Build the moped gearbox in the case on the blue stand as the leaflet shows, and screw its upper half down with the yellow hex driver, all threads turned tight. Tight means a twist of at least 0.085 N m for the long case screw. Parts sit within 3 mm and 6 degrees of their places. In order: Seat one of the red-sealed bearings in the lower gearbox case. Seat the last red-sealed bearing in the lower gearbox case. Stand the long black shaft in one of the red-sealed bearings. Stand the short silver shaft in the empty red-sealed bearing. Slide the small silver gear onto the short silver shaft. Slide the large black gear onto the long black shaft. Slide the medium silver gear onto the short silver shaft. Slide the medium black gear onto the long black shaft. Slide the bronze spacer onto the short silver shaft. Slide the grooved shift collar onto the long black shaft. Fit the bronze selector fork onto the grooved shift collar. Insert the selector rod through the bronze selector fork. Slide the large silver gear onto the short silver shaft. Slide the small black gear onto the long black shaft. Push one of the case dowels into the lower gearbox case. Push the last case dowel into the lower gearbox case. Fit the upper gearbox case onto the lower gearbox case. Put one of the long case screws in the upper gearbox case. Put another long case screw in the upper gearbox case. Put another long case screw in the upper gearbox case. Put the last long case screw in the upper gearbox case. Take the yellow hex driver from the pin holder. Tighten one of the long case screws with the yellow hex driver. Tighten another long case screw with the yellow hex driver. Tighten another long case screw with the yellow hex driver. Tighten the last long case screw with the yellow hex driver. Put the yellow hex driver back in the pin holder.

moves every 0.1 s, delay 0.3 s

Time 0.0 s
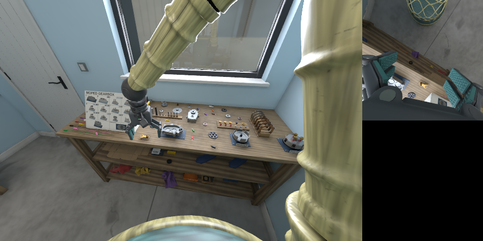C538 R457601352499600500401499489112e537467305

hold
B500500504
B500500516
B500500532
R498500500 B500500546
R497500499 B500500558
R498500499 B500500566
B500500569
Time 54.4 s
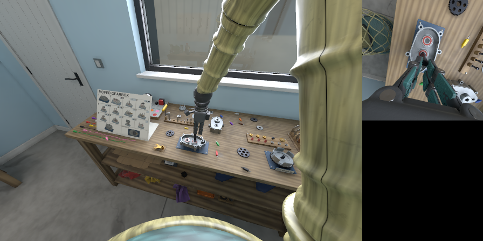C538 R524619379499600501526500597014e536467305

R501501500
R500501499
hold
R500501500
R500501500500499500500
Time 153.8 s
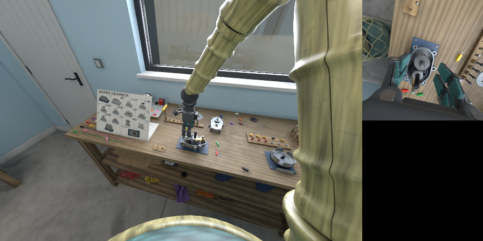C538 R511616384499600502525499597068e546469311

R549501522500491500500e540509510
R549503521500491499500e539511510
R549504522500491499500e539513510
R549507522500491499500e537514510
R549507522501491500500e536515509
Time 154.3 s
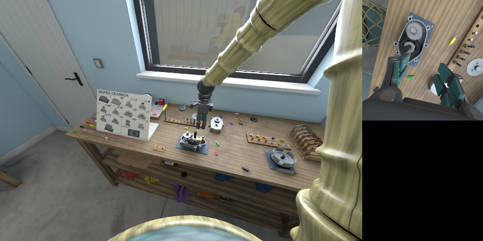C538 R537615395499600501509499600068e567472314

R549506522501492500500e536516508
R549506522500491499500e535518507
R549507522500491499500e534519507
R548507522501491499500e533519506
R549506522501491499500e532520506
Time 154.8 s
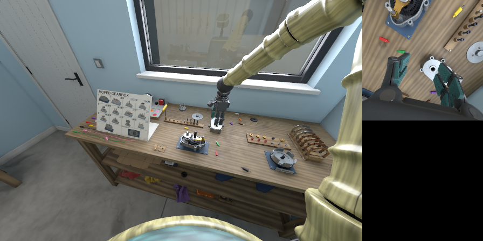C538 R562618405499600501493499600068e588481318

R549506521500491499500e531521505
R548506522500492500500e530522505
R548507522501492500500e529524505
R549506522501491499500e527524505
R549506522500491499500e525526506
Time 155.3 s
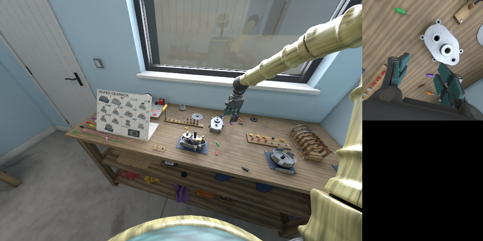C538 R589622417499600500477499597068e607493321

R548506522500491499500
R548507522501491500500
R548506522501491500500
R549506522501491499500e518530508
R548506522501491499500e516531509
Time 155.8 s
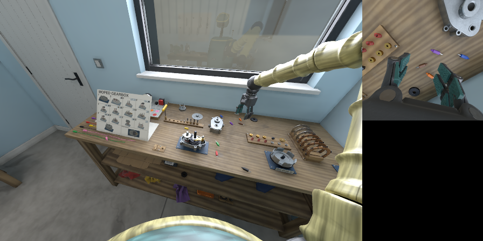C538 R617626429499600500460499592068e620508324

R546508521501492499500e513532512
R539513518500493499500
R529519514501494499500
R516523508
R505521503501499500500
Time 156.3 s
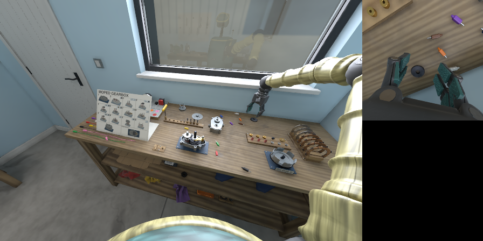C538 R642631440499600500446500584068e628525330

R499512501
hold
hold
hold
hold
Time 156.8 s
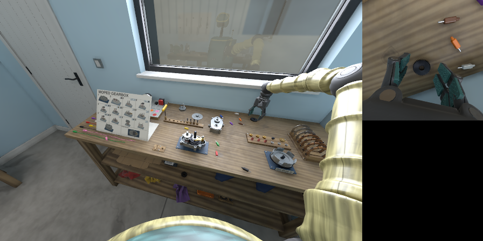C538 R647640442499600501444499583068e629532333

hold
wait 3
R499509500
R499519501
R499523501
R499519500
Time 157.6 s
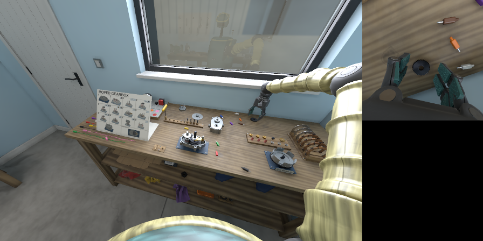C538 R647640442499600501444499583068e629533334

R499510499
R499502499500500499500
hold
hold
hold
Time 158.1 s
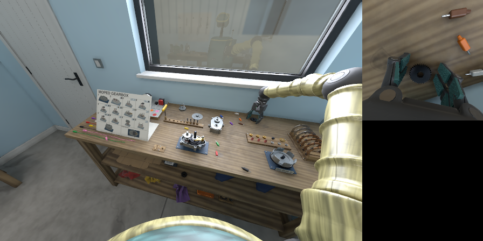C538 R647649442499600501444499583068e628537336

hold
hold
R500499499
hold
hold
hold
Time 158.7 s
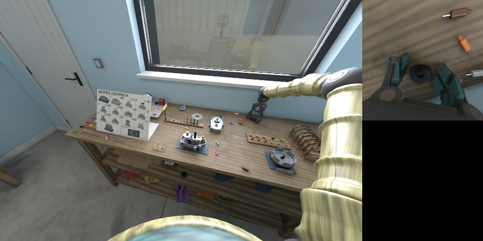C538 R647649442500600501444499583068e628537336

R499499500500500500460
R499499499500500500460
R499499499500500500460
R499499500500500500460
R499499500500500500490
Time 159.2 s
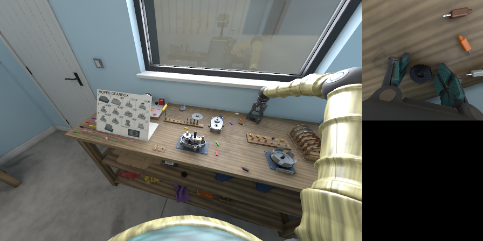C538 R647649442500600501444499583055e628537336

R499499500500500500490
R499497499500500500490
R499489499e504497496
R500478500
R499466500
R497457498
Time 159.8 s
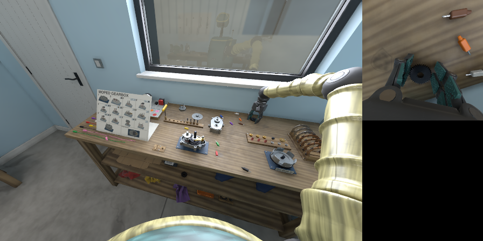C538 R647648442500600500444500583052e628536335

R488459494500502500500
R478468489500504500500
R466480483500506500500e495470486
R457488479499508500500e493470486
R453492477499509500500e489470488
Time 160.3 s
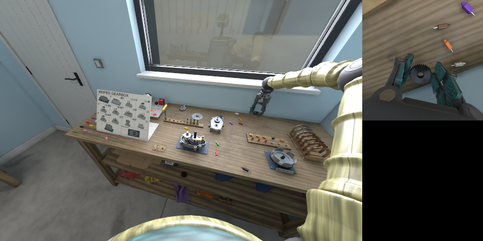C538 R640628439500600501447499585052e628523330

R452492476500509500500e486470490
R452493476500509500500e484471490
R453492477499509501500
R453492477499509501500
R453493477499509500500e478474493
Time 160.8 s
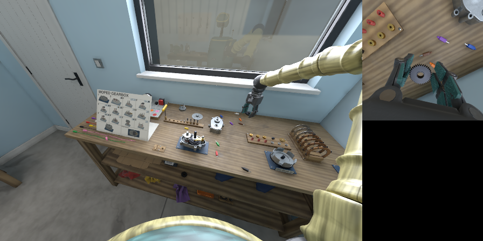C538 R615624427500600502462499593052e621506323

R452493477500509500500
R452492477500509501500
R453492477500509501500e473477494
R453493477499509500500e473479494
R453493477499509500500
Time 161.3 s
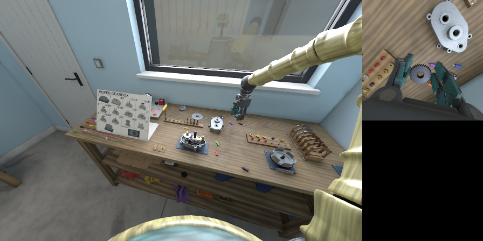C538 R589621415500600501479498598052e608492319

R453493477500509501500
R452492477500509501500
R453492477500509500500e468482493
R453493477499508500500
R454493477499508501500
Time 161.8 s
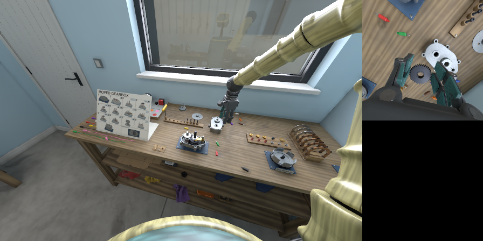C538 R566617404499600502494498600052e590480316

R453493477500509501500
R452493477500509500500e464486490
R453494477500509500500e466488490
R454495478500509501500e465489490
R455497478499509501500e465491490
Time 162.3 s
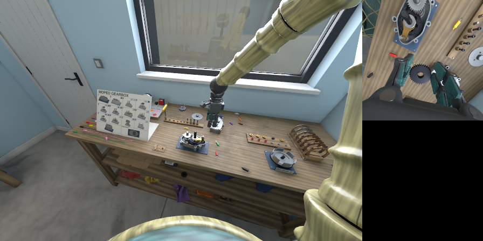C538 R540614391500600501511499599052e570471311

R458499479499508500500e468493492
R470504485500505500500e476498497
R484508493500503501500
R494507497
hold
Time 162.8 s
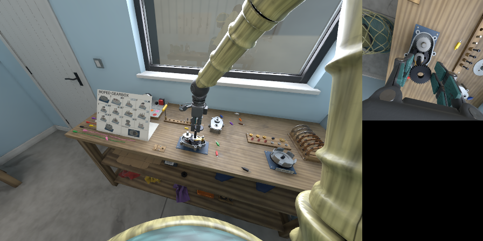C538 R517614380500600501526499597052e552466307

hold
R499499500
hold
hold
R500500500
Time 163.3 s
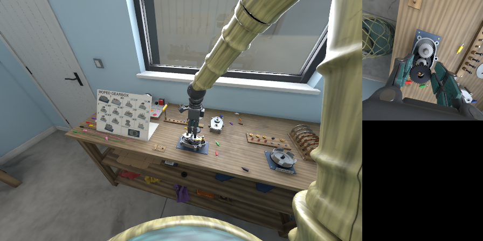C538 R516615380499600501527499596052e551467308

R500500500
hold
hold
hold
R500502500500502500500
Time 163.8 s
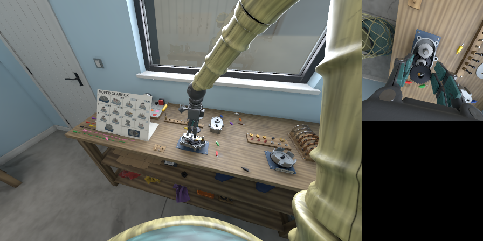C538 R516615380499600501527499596052e551467308

R500505501500503500500
R499508501
R499510500
R500515499
R500520499
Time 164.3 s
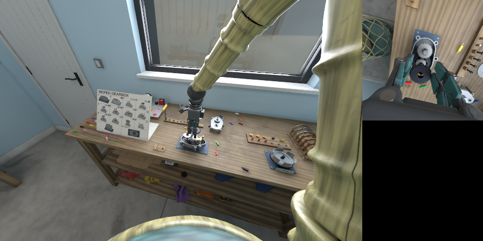C538 R516618380499600501529499596052e549468309

R500520500
R500518500
R500513500
R500510500
R500506500
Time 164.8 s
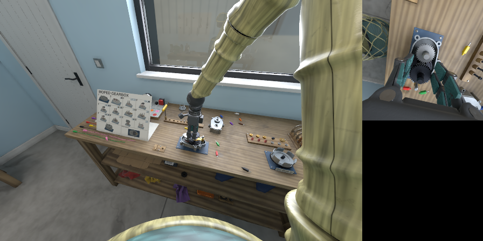C538 R516627380499600501529500596052e546472315

Re501501501
hold
hold
R500500500
hold
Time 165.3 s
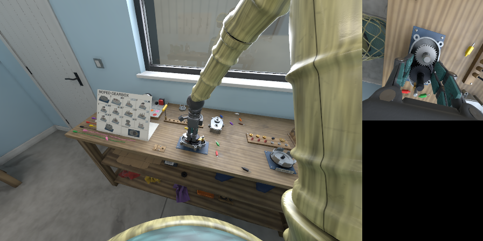C538 R516630380499600501529499596052e545473317

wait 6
R500500500500500500514
hold
hold
hold
hold
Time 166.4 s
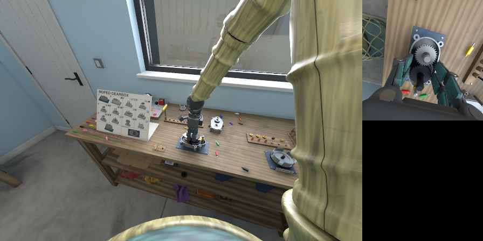C538 R516630380499600501529499596067e546473317

R500494500
R500485500
R499474501
R498465502
R494468513e506491488
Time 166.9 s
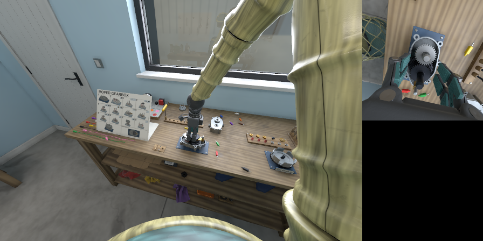C538 R516626380499600501529499596067e546472315

R489481529e501504506
R485497542e494515522
R482507547500499500500e489522530
R481512547e487526533
R482515546e486529534
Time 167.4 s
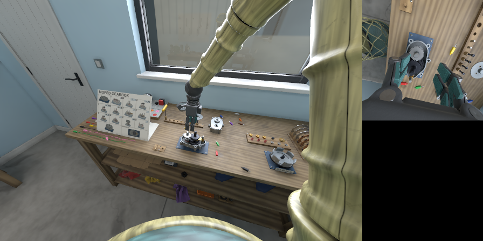C538 R512615392499600501529499596067e547471314

R482517547e486531533
R482518547501499500500e486533532
R482517546e487535531
R482517547e486537530
R483520542e487536528
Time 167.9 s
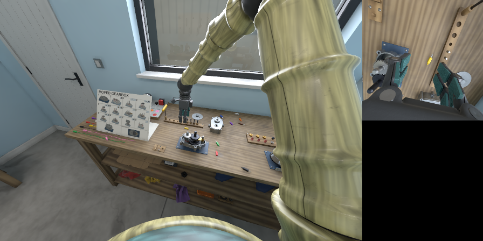C538 R503623417499600500528500596067e540487332

R486524534501499500500
R491526521
R496525509
R499517502
R500508500
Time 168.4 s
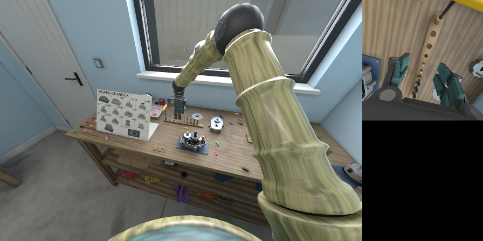C538 R495634437500600500527500596067e534506346

hold
hold
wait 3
R499499499
hold
hold
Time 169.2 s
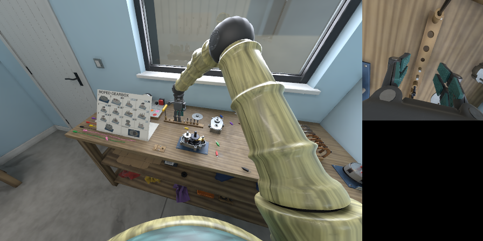C538 R495639438499600501527499596067e533509348

hold
R500506499500500500460
R500513499500500500460
R500515499500500500460
R500512500
R500506500
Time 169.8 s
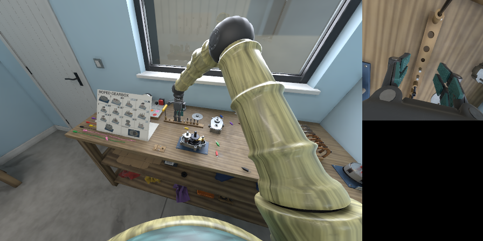C538 R495640438499600501527499596055e532510349

hold
hold
hold
R500500499500500500476
hold
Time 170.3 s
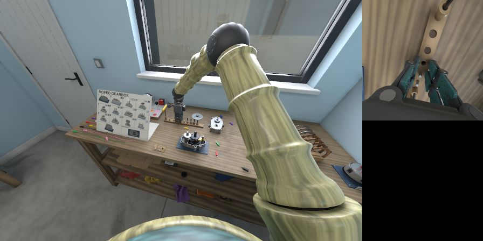C538 R495645438499600501527499596024e531512350

R500500500
hold
hold
hold
hold
hold
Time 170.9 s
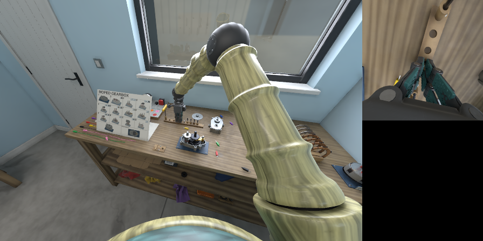C538 R495645438499600501527499596006e531512350

R500495500
R500485500e505493496
R500473499e506486492
R500463498e505480488
R503461491500502500500e505474484
R508467481500506500500e506470480
R514478469499509500500e506468476
R518487460499512500500e506467473
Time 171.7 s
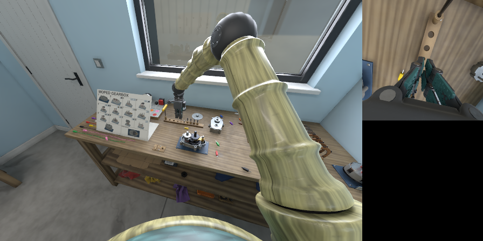C538 R495632437499600502527499596006e534503344

R520492454499514500500e505467471
R521493452499514500500e504468470
R521494453499514500500e503471470
R522495454499514499500e503473470
R518501460499512499500
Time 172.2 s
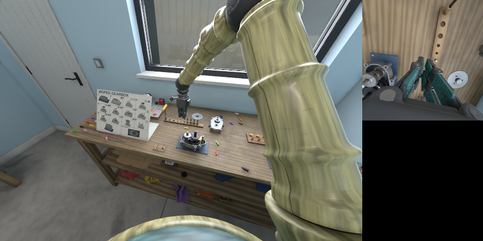C538 R504623417499600502546499589006e537485329

R513511470499509500500
R508521482499505500500
R503524493500502500500
R501518498
R500508499
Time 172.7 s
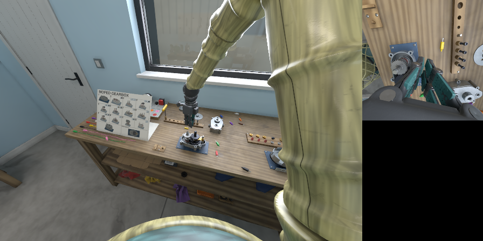C538 R513626396499600501565500576006e537477320

hold
hold
hold
R500501501
R500502500
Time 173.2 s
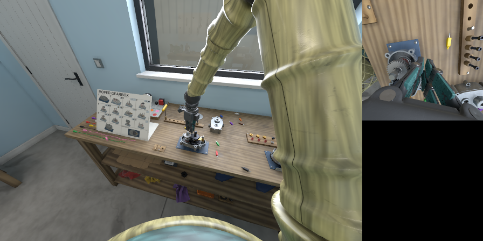C538 R513630395499600502565499576006e536479322

R500503500
R500505500
R500506500
R500505500
R500505500
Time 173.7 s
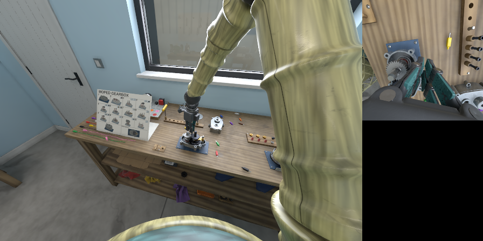C538 R514632395499600502565499576006e535480323

R500506500
R500506500
hold
hold
R500500500500500500500
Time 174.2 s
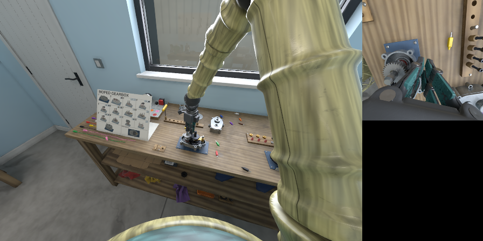C538 R514634396499600502565499576006e535481325

hold
hold
hold
R500500500500500500510
hold
hold
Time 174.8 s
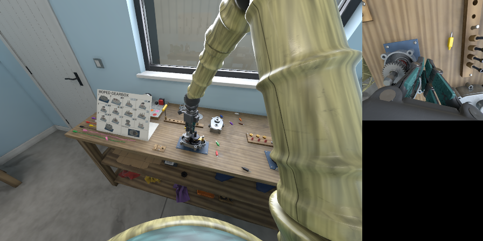C538 R514634396499600501565499576006e534481324

hold
R500499500
R500496500
R500493499
R502492497
R504494496
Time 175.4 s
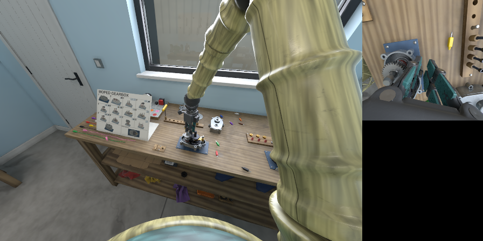C538 R514634396500600501565499576017e535480324

R503497497
hold
hold
R499499500500500500483
hold
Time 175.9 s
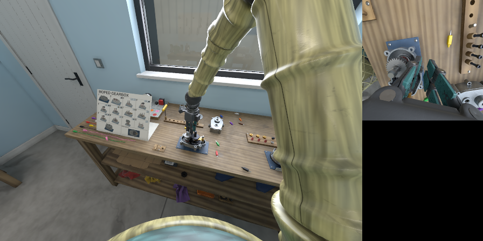C538 R515631394499600501565499576017e535479322

hold
hold
hold
R500502499
R500505499
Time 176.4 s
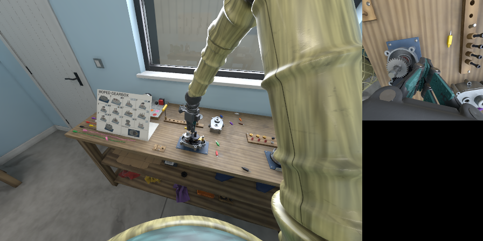C538 R515631394499600501565499576000e536478322

R500507500
R500509500
R500512500
R500513500
R500513500
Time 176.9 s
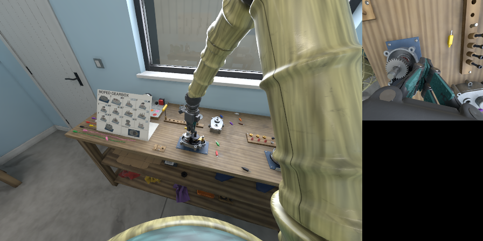C538 R515633395500600501565499576000e535480323

hold
hold
R500504500
R500494501
R498482507500498501500e510493494
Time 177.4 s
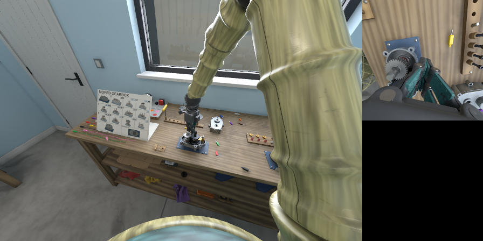C538 R515633395500600501565499576000e534480324

R496473511500497500500e510492494
R497482508500498500500e505495496
hold
R499501500
hold
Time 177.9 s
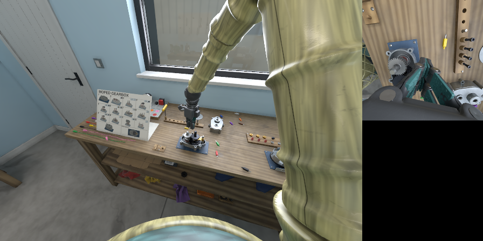C538 R514625398499600501563499578000e537477321

R500499499
hold
R496500512500496500524
R489500531500490500500
R484502545500486500500
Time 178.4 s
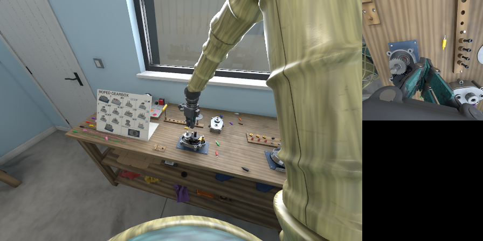C538 R514625398499600501563500578000e537477320

R483505550500485500500e502528530
R484507550501485500500e503531532
R485507549501485500500e502534531
R486511543501487500500e500534528
R488518535501490500500
